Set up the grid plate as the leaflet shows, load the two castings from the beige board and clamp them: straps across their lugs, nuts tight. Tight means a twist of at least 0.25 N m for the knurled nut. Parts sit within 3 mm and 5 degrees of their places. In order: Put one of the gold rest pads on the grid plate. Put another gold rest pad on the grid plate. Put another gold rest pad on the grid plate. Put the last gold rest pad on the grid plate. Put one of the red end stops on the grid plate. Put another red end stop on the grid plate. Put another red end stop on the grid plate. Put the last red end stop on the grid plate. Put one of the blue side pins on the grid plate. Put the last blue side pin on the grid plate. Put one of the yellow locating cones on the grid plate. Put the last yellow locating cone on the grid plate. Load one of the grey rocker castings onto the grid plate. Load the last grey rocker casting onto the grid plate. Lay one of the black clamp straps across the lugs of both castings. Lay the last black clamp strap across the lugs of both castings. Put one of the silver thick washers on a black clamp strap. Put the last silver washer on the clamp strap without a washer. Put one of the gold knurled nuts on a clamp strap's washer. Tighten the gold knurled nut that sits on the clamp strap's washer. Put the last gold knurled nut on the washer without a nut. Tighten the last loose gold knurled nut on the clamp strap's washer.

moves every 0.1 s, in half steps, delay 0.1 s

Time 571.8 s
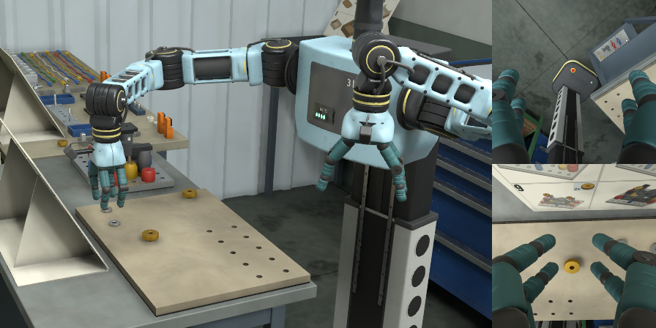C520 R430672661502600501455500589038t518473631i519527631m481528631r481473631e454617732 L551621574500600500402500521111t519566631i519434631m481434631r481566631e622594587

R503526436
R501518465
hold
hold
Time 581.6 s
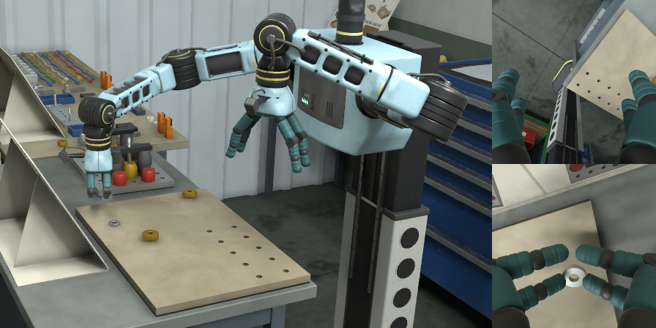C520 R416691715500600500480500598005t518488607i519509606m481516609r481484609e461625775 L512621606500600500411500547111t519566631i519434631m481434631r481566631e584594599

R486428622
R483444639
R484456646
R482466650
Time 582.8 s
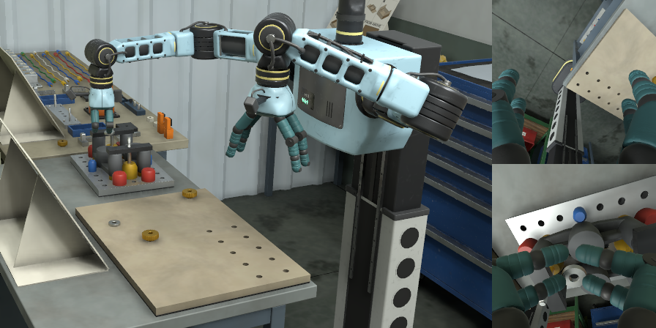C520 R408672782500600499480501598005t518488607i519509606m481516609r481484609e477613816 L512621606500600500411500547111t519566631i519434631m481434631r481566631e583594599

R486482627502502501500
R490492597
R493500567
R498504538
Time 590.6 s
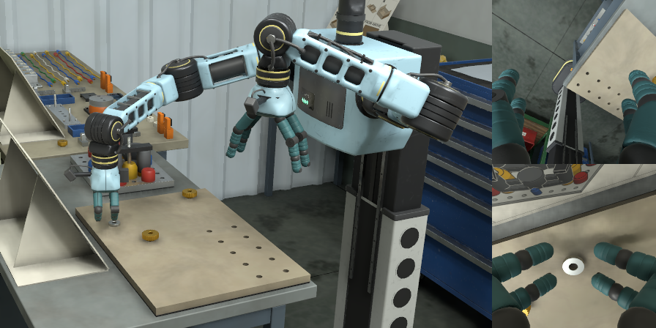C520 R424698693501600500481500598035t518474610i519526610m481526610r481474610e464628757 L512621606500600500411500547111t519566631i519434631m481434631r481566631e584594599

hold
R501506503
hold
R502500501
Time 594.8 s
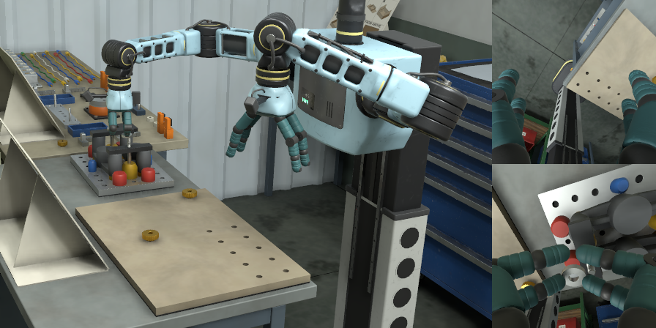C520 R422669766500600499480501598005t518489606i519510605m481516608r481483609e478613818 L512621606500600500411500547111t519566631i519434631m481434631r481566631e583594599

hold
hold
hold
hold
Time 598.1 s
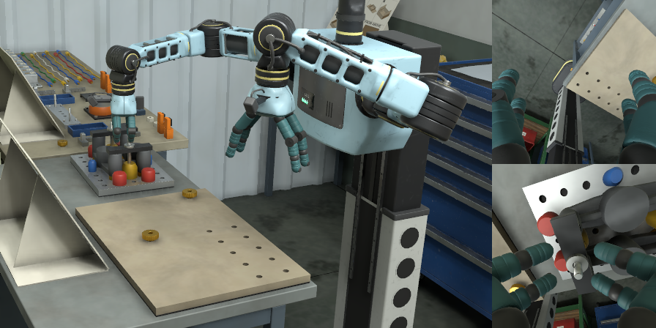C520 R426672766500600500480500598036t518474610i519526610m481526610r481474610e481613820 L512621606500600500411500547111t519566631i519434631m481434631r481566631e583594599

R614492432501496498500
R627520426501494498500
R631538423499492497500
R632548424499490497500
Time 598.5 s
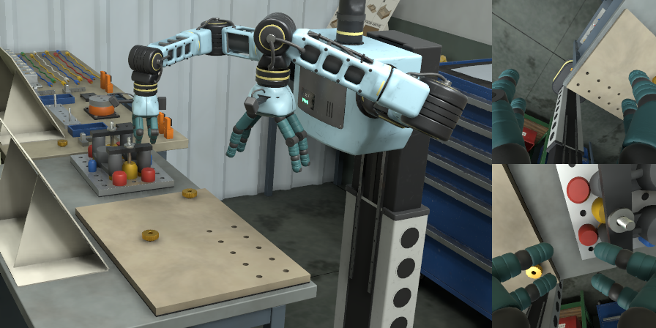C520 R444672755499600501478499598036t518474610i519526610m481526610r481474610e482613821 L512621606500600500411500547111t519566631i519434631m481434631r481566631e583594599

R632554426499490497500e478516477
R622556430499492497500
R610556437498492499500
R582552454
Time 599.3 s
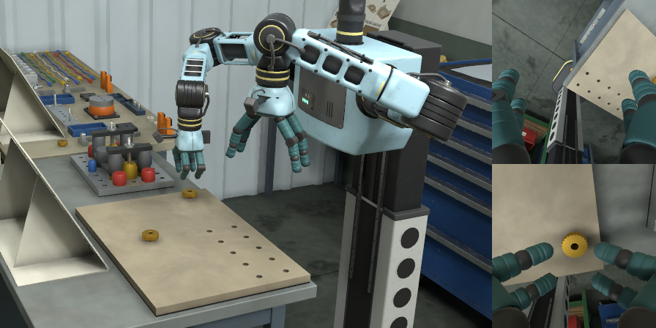C520 R469687740500600500472500596036t518474610i519526610m481526610r481474610e477619815 L512621606500600500411500547111t519566631i519434631m481434631r481566631e583594599

hold
R502500501
hold
hold
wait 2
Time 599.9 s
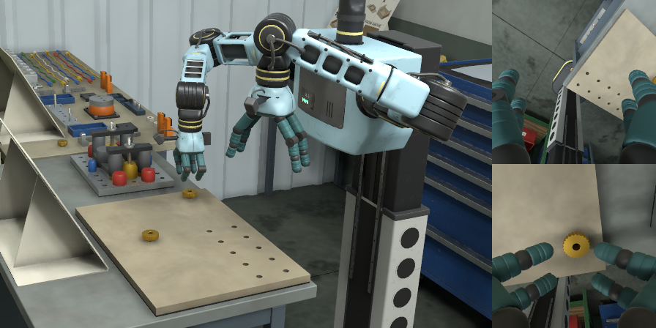C520 R469687740500600500472500596036t518474610i519526610m481526610r481474610e477619815 L512621606500600500411500547111t519566631i519434631m481434631r481566631e583594599

R501500503
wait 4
Rt500495507i500505507m500505507r500495507
Rt500483517i500518517m500518517r500483517
Rt500470519i500531520m500531520r500469520
Rt500469512i500530514m500530514r500470514
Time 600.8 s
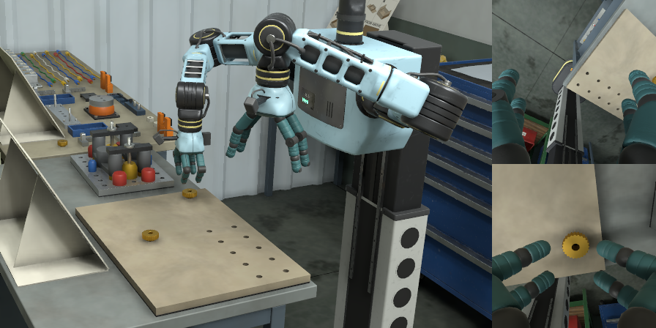C520 R469687740500600500472500596058t519462623i519537622m481537622r481464622e477619815 L512621606500600500411500547111t519566631i519434631m481434631r481566631e583594599

Rt500481505i500524505m500524505r500476505
Rt500490501
Rt500496500
hold
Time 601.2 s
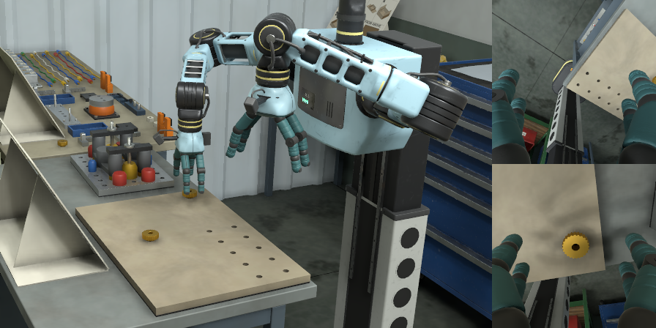C520 R469687740500600500472500596112t518435632i519565631m481565631r481435631e477619815 L512621606500600500411500547111t519566631i519434631m481434631r481566631e583594599

Rt500505499i500493500m500493500r500506500
R502500501t500511500i500487500m500488500r500512500
R504502502t500511500i500488500m500488500r500512500
R504504502t500512500i500489500m500489500r500511500
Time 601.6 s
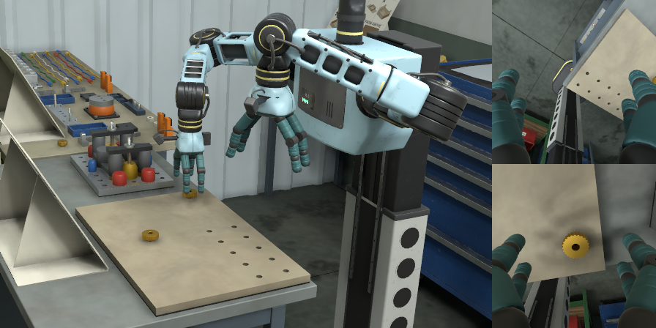C520 R469688740500600500472500596095t518444631i519555631m481556631r481444631e477619815 L512621606500600500411500547111t519566631i519434631m481434631r481566631e583594599

R504506502t500511500i500488500m500489500r500511500
R503508504t500511500i500488500m500489500r500511500
R503510504t500511500i500488500m500489500r500511500
R504510505t500511500i500488500m500489500r500511500
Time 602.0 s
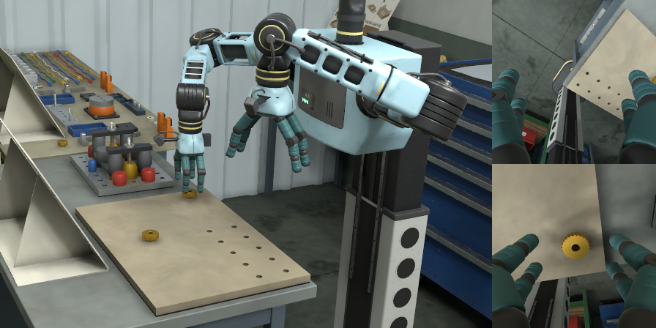C520 R469689740500600500472500596068t518458631i519542631m481543631r481457631e477619815 L512621606500600500411500547111t519566631i519434631m481434631r481566631e583594599

R504510505t500511500i500488500m500489500r500511500
R504512505t500512500i500488500m500488500r500511500
R503514504t500505500i500494500m500488500r500512500
R504520502t500506500i500495500m500495500r500505500
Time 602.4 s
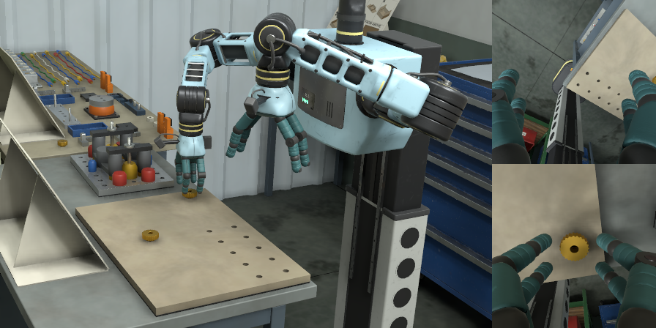C520 R470691741500600500472500596042t518471631i519529631m481530631r481470632e477620815 L512621606500600500411500547111t519566631i519434631m481434631r481566631e583594599

R504524502i500496500m500495500r500505500
R504526502t500506498i500492498m500493498r500507498
R501522503t500501499i500499499m500498499r500502499
R502516501i500499500r500501500
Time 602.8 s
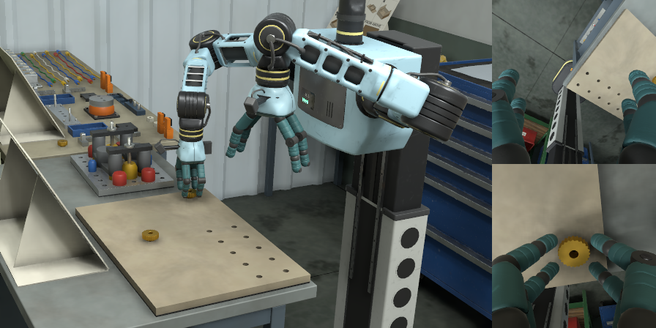C520 R470695741500600500472500596032t518476630i519524630m481524630r481476631e477621815 L512621606500600500411500547111t519566631i519434631m481434631r481566631e583594599

R502508501i500501501m500501501
Rt500499501
hold
hold
hold
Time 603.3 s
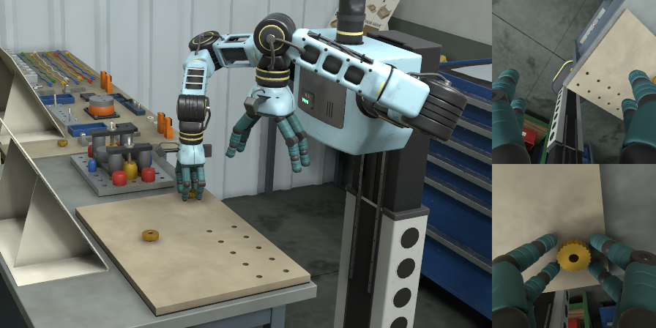C520 R470696741500600500472500596035t518475631i519525631m481525631r481475631e477621815 L512621606500600500411500547111t519566631i519434631m481434631r481566631e583594599

R502500501500498500500t500506500i500494500m500493500r500506500
Rt500513500i500488500m500487500r500512500
Rt500513500i500487500m500488500r500512500
R502498501500498500500t500503499i500494499m500494499r500505499
Rt500507496i500488495m500486494r500512495
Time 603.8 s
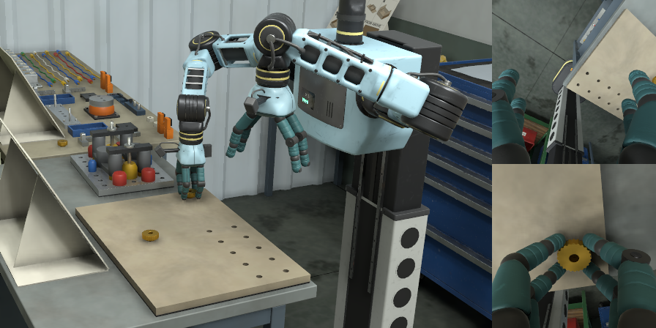C520 R470696741500600500471500596018t519483632i519517632m481517632r481483632e477621815 L512621606500600500411500547111t519566631i519434631m481434631r481566631e583594599

Rt500513493i500479489m500478489r500520490
Rt500515493i500478489m500477488r500522489
R502496501t500511496i500483492m500482492r500518492
R501480503t499507497i500487494m500486494r500515493
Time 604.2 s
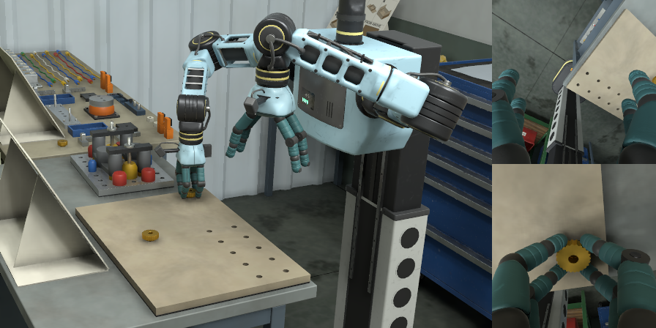C520 R470696741500600500471500596013t519486630i519514630m481514630r481485630e477621815 L512621606500600500411500547111t519566631i519434631m481434631r481566631e583594599

R501460503
R496432507500494500500r500515494
R488410514500484500500m500486494
R472394530500468500500t499510497i500484494m500484493r500517493
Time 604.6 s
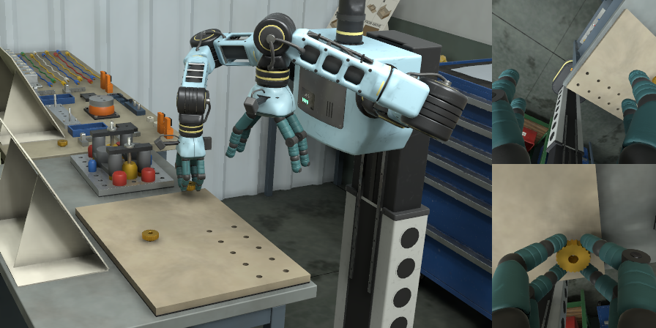C520 R469687741500600500468500595013t519485630i519514630m481514630r481485630e478618817 L512621606500600500411500547111t519566631i519434631m481434631r481566631e583594599

R455392549500456500500t499511496i500482492m500482491r500520491
R437402566500448500500t499513495i500480490m500479490r500522489
R422420580500444500500
R412442591500442500500t499512495
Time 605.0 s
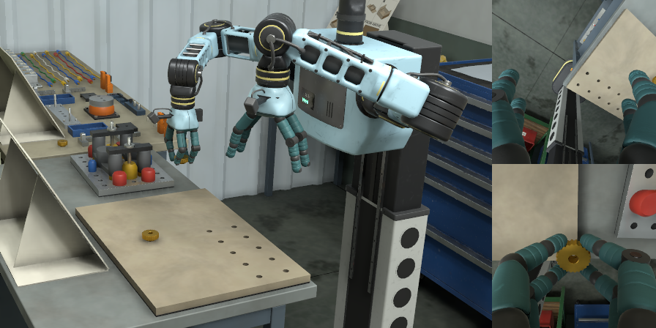C520 R461672750500600499446501584012t519486630i519514630m481514630r481485630e484612823 L512621606500600500411500547111t519566631i519434631m481434631r481566631e583594599

R405460599502442501500r500521490
R403474602502442501500
R401482606502442501500
R401486606502442501500
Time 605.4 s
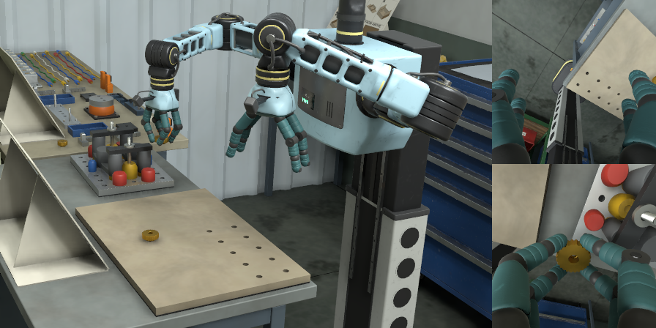C520 R446667765501600499423501563012t519486630i519514630m481514630r481485630e490609828 L512621606500600500411500547111t519566631i519434631m481434631r481566631e583594599

R400488605502442501500
R400490605502442501500
R400490605502442501500
R401492606501444503500
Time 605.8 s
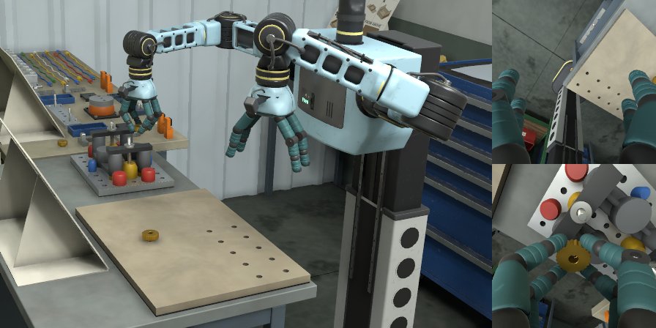C520 R430665781501600499407502537012t519486630i519514630m481514630r481485630e490609828 L512621606500600500411500547111t519566631i519434631m481434631r481566631e583594599

R403492602501446503500
R412492595501454503500
R422494585504464502500
R440500563
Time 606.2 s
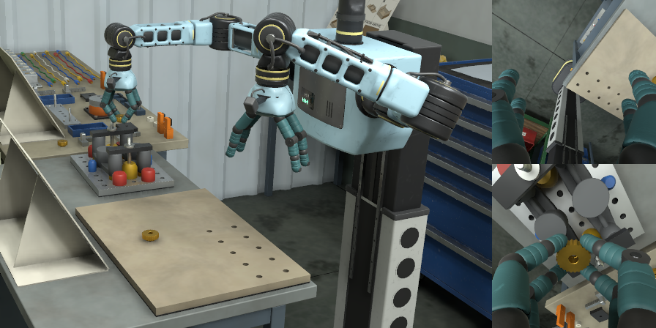C520 R416664797501600499401501511012t519486630i519514630m481513630r481485630e487610825 L512621606500600500411500547111t519566631i519434631m481434631r481566631e583594599

R461508542
R479508523
R492506510
hold
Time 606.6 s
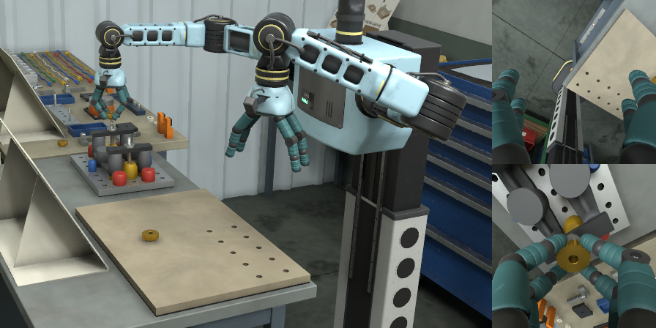C520 R410666802501600500400501507012t519486630i519514630m481513630r481485630e484611823 L512621606500600500411500547111t519566631i519434631m481434631r481566631e583594599

hold
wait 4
R504496497
hold
hold
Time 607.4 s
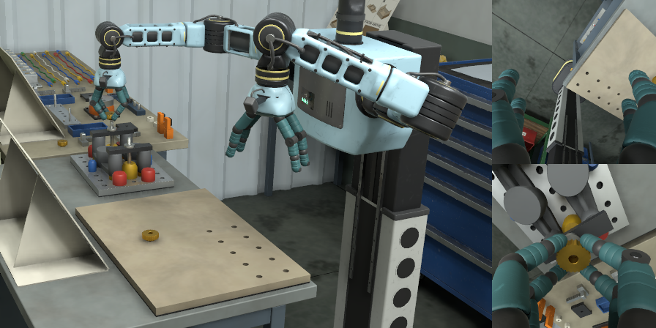C520 R410666802501600501400501507012t519486630i519514630m481513630r481485630e484611823 L512621606500600500411500547111t519566631i519434631m481434631r481566631e583594599

Ri501480491m501480490r501521490
Ri501480491m501480490r501522490
Ri501480491m501480490r501522490
Ri501480490m501480490r501522489
R502498501i501480490m501480490r501521489
R504500502i501480490m501480490r501521489
R504504505t499511496i501480491m501480490r501521490
R506510506i501480491m501480490r501521490
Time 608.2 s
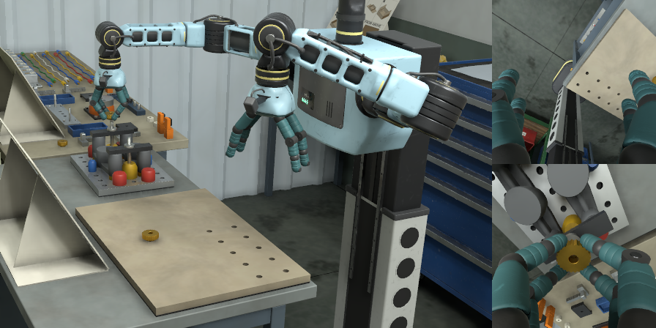C520 R410666802501600501400501507012t519486630i519514630m481514630r481485630e484611823 L512621606500600500411500547111t519566631i519434631m481434631r481566631e583594599

R506518506i501480491m501480490r501521490
R505526503i501480491m501480490r501521490
R504526502i501480490m501480490r501521489
Ri501480490m501480490r501521489
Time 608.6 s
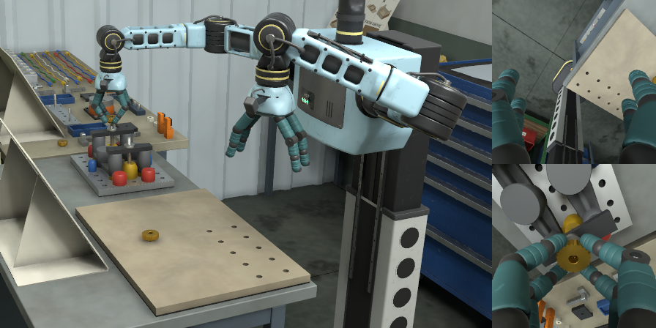C520 R411670803501600501400501507012t519486630i519514630m481513630r481485630e484612823 L512621606500600500411500547111t519566631i519434631m481434631r481566631e583594599

R503508499i501480490m501480490r501521489
R503502499i501480491m501480490r501521490
Ri502480491m502480490r501521490
Ri502480490m502480490r502521489
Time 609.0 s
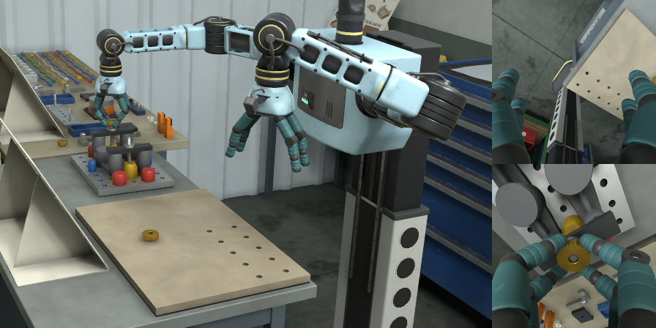C520 R411671803501600501400500507012t519486630i519514630m481513630r481485630e484612823 L512621606500600500411500547111t519566631i519434631m481434631r481566631e583594599

Ri502480490m502480490r502521489
R503498499500522500500i502480490m502480490r502521489
R503498499500566500500i502480490m502480490r502522489
R503498499499606502500i502480490m502480490r502521489
R503498499499632502500i502480490m502480490r502521489
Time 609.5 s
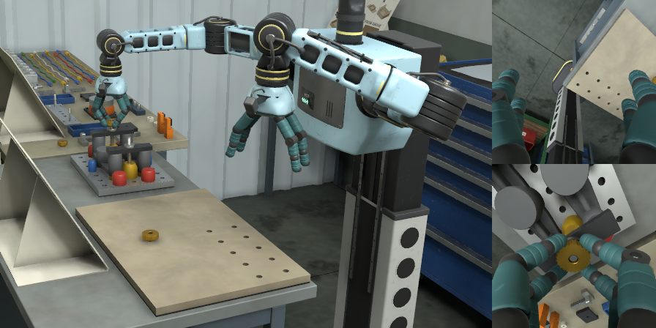C520 R411671803501600501403501524012t519486630i519514630m481513630r481485630e484612823 L512621606500600500411500547111t519566631i519434631m481434631r481566631e583594599

R503498499499642502500i502480491m502480490r502521490
R503498499500648500500i502480491m502480490r502521490
R503498499500648500500i502480490m502480490r502521489
R501498498500650500500i502480490m502480490r502521489
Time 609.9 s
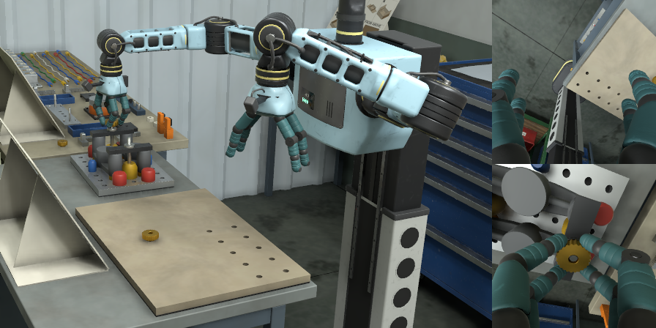C520 R411671803501600500446500584012t519486630i519514630m481513630r481485630e484612823 L512621606500600500411500547111t519566631i519434631m481434631r481566631e583594599

R501498498500650500500i502480491m502480490r502521490
R501498498500650500500i502480491m502480490r502521490
R501498498500650500500i502480491m502480490r502521490
R501498498500648500500i502480491m502480490r502521490
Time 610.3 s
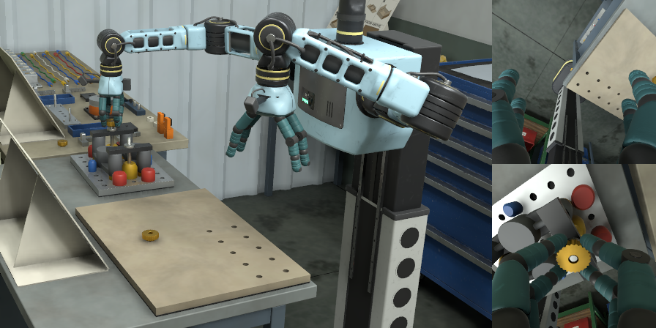C520 R411671803501600500522500597012t519486630i519514630m481513630r481485630e484612823 L512621606500600500411500547111t519566631i519434631m481434631r481566631e583594599

R501498498499648502500i502480491m502480490r502521490
R501498498501648503500i502480491m502480490r502521490
R500498500500650500500i502480490m502480490r502521490
R500498500500650500500i502480490m502480490r502521490
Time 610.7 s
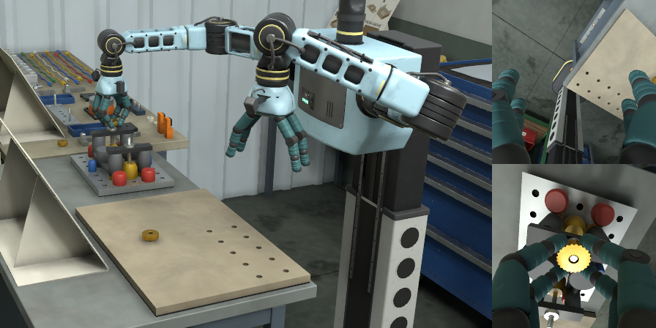C520 R411671803500600500585500553012t519486630i519514630m481514630r481486630e485612824 L512621606500600500411500547111t519566631i519434631m481434631r481566631e583594599

R500498500500650500500i502480490m502480490r502521490
R500498500500650500500i502480490m502480490r502521490
R500498500500650500500i502480490m502480490r502521490
R500498500500648500500i502480490m502479490r502521490
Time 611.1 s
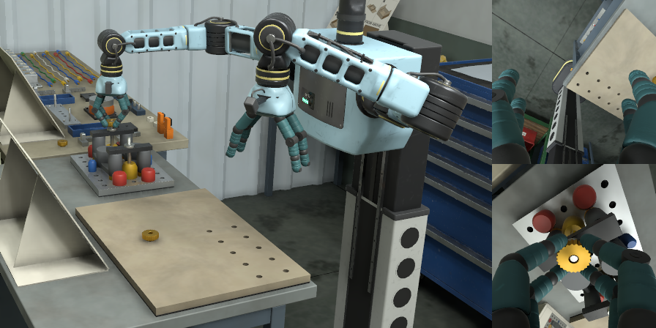C520 R411671803500600500597500475012t519486630i519514630m481514630r481486630e485612824 L512621606500600500411500547111t519566631i519434631m481434631r481566631e583594599

R500498500500648500500i502480490m502479490r502521490
R502498501500648500500i502480490m502480490r502521490
R502498501500650500500i502480490m502480490r502521490
R502498501502650501500t498511496i502480490m502480490r502521490e498494499
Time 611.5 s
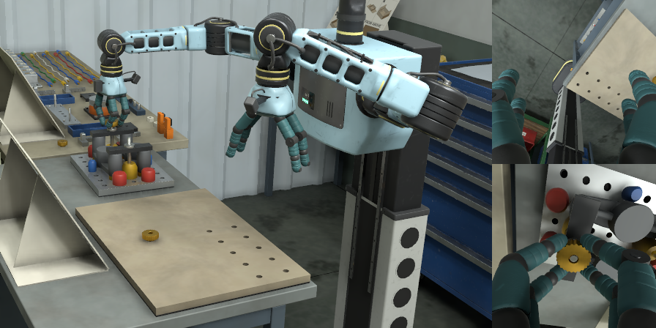C520 R411671803500600500550500414012t519486630i519514630m481514630r481486630e485613824 L512621606500600500411500547111t519566631i519434631m481434631r481566631e583594599

R502498501502650501500i502480490m502480490r502521490
R502498501500650500500i502480490m502480490r502521490
R502498501499650502500i502480491m502480490r502521490
R502498501499648502500i502480491m502480490r502521490
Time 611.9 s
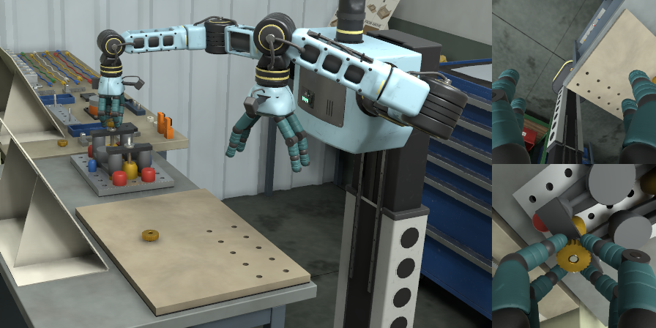C520 R411671803500600501473501404013t519486630i519514630m481514630r481486630e485612824 L512621606500600500411500547111t519566631i519434631m481434631r481566631e584593599

R502498501500624500500i502480491m502480490r502521490
R502498501500582500500i503480491m502480490r502521490
Ri503480491m503480490r502521490
Ri503480491m503480490r502521490
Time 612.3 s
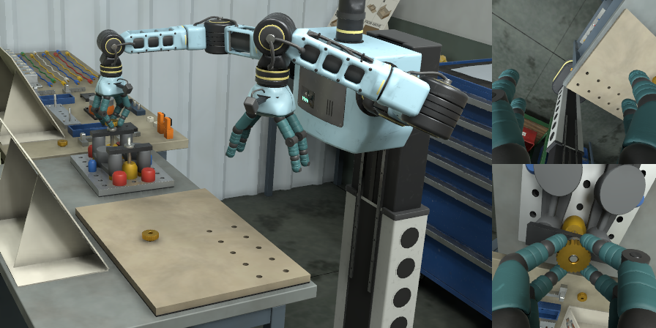C520 R411671803500600500422501437013t519485630i519514630m481514630r481485630e484612823 L512621606500600500411500547111t519566631i519434631m481434631r481566631e584593599

R503498499500506500500i503480490m503480490r503521489
Ri503480490m503480490r503521489
Ri503480491m503480490r503521490
Ri503480491m503480490r503521490
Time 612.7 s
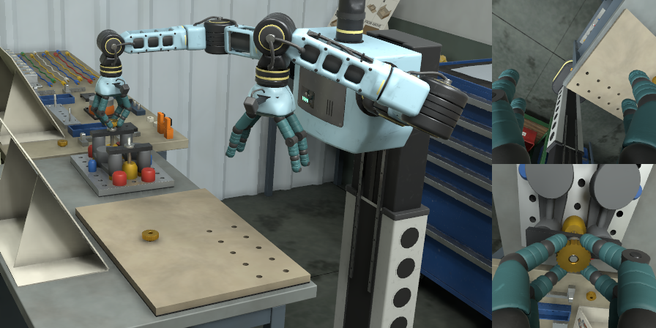C520 R411671803500600500420501441013t519485630i519514630m481514630r481485630e484612823 L512621606500600500411500547111t519566631i519434631m481434631r481566631e584593599

Rt499506498i501490496m501489496r501511496
R503498499500498500500t501500500i500500499m500500501r500500499
R502498501500486500500t500498500i500502500m500502500r500498500
R503498499500466500500t500496500i500504500m500504500r500496500
R503498499500436500500t499493500i500507500m500508499r500494500
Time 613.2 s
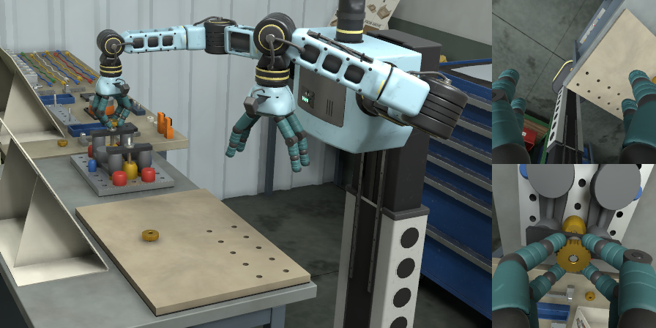C520 R411671803500600500423501436018t520483630i519517630m481516631r481482630e484612823 L512621606500600500411500547111t519566631i519434631m481434631r481566631e584593599

R503498499500402500500t499492500i500508500m500509500r500492500
R502498501500376500500t499494501i500506501r500494501
R502498501500362500500t500498501i500503501m500503501r500497501
R502498501500356500500r500500501
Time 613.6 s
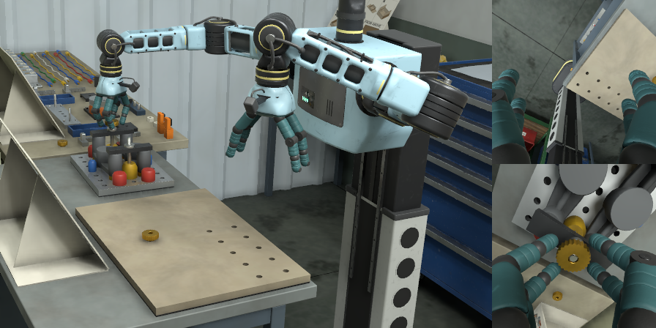C520 R411671803500600500471501404033t518475631i519524631m481524631r481475631e484612823 L512621606500600500411500547111t519566631i519434631m481434631r481566631e584593599

R503498499499354502500
R503498499499352502500
R504498500500352500500
R504500500502352501500
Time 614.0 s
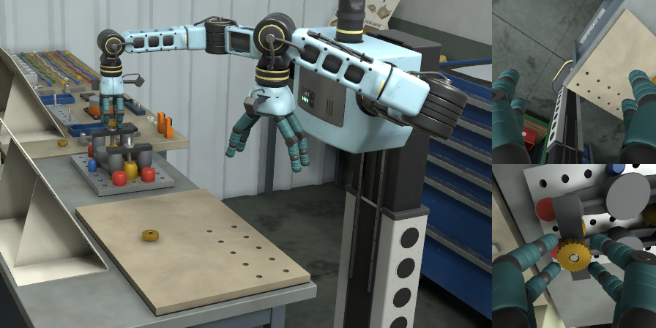C520 R411671803500600500547500412033t519476631i519525631m481524631r481476631e485612824 L512621606500600500411500547111t519566631i519434631m481434631r481566631e584593599

R503500499502352501500
R503498499500352500500
R502498501500352500500
R502498501500352500500
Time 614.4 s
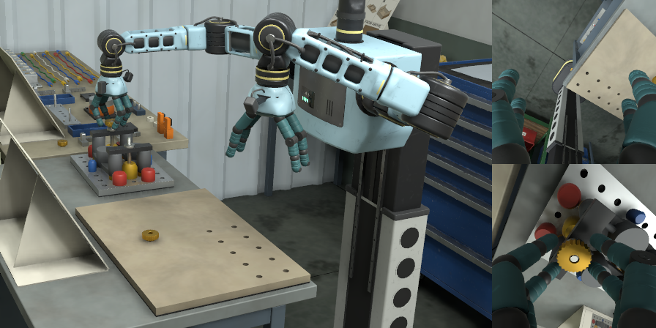C520 R411671803500600500596500471033t519476631i519525631m481524631r481476631e485612824 L512621606500600500411500547111t519566631i519434631m481434631r481566631e584593599

R503498499500352500500
R503498499500352500500
R503498499500352500500
R503498499499352502500
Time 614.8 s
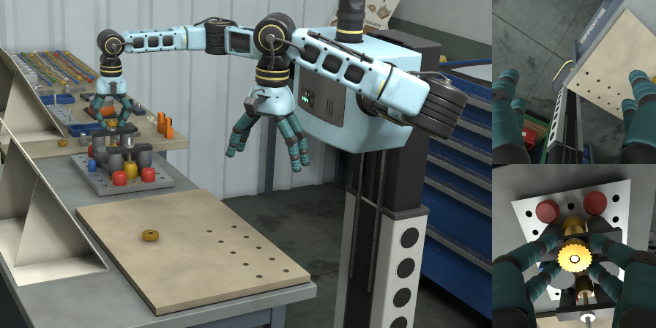C520 R411671803500600500588500548033t519476631i519525631m481524631r481476631e485613823 L512621606500600500411500547111t519566631i519434631m481434631r481566631e584593599

R503498499499352502500
R502498501499352502500
R502498501500352500500
R502498501500352500500
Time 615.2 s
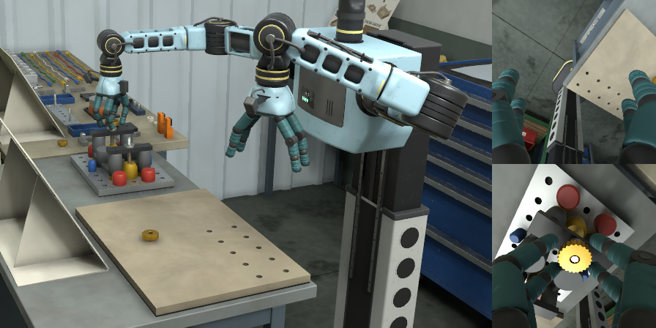C520 R411671803500600499527501596033t519476631i519525631m481524631r481476631e485613823 L512621606500600500411500547111t519566631i519434631m481434631r481566631e584593599

R503498499500352500500
R503500499500352500500
R504500500500350500500
R504498500500352500500
